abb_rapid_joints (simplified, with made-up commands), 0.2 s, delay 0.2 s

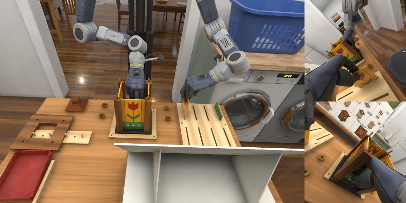R joints 39 9 -100 90 -31 -69 68, 393 19 62, 12 0 -99, 99 0 12, 0, tips 15 42 124, 23 54 125, 6 54 125, -9 41 58, -21 40 52. L joints 75 34 -78 76 81 -88 -95, 394 229 93, 1 -19 -98, -2 98 -19, 0, tips 15 -40 124, 24 -54 126, 6 -54 125, -10 -43 56, -22 -42 51. Torso joints 755. Base. Camera 973 46 577, -74 4 -67, 0 100 6
T_ROB_R: MoveAbsJ [39.5,9.1,-99.7,90.4,-31.4,-69.1,68.4], v10, fine, tool0;
T_ROB_R: g_MoveTo 0.0;
T_ROB_R: Set_thumb [15.3,41.8,123.5];
T_ROB_R: Set_index [23.2,53.9,125.4];
T_ROB_R: Set_middle [6.3,53.8,125.1];
T_ROB_R: Set_ring [-9.4,40.6,57.7];
T_ROB_R: Set_little [-21.2,40.1,52.4];
T_ROB_L: MoveAbsJ [75.3,34.0,-77.9,76.0,81.3,-87.8,-94.9], v10, fine, tool0;
T_ROB_L: g_MoveTo 0.0;
T_ROB_L: Set_thumb [15.1,-40.5,124.4];
T_ROB_L: Set_index [24.2,-53.8,126.0];
T_ROB_L: Set_middle [6.2,-54.4,125.4];
T_ROB_L: Set_ring [-10.2,-42.7,55.9];
T_ROB_L: Set_little [-22.1,-42.1,50.9];
Set_torso [755.3];
Set_base [0.0,0.0,0.0];

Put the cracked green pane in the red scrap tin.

T_ROB_R: MoveAbsJ [25.6,10.1,-84.7,101.3,-28.1,-80.1,60.8], v300, fine, tool0;
T_ROB_R: Set_thumb [22.8,87.3,91.1];
T_ROB_R: Set_index [17.1,28.1,110.6];
T_ROB_R: Set_middle [3.9,29.0,108.9];
T_ROB_R: Set_ring [-10.4,41.4,57.0];
T_ROB_R: Set_little [-21.5,41.8,50.8];
T_ROB_L: MoveAbsJ [75.3,34.1,-77.9,76.3,81.2,-87.9,-94.7], v10, fine, tool0;
T_ROB_L: g_MoveTo 9.9;
T_ROB_L: Set_thumb [14.9,-33.0,123.5];
T_ROB_L: Set_index [23.9,-61.1,125.1];
T_ROB_L: Set_middle [6.4,-61.2,124.6];
T_ROB_L: Set_ring [-10.3,-42.8,57.4];
T_ROB_L: Set_little [-21.4,-41.1,51.8];
Set_base [0.1,0.1,0.0];
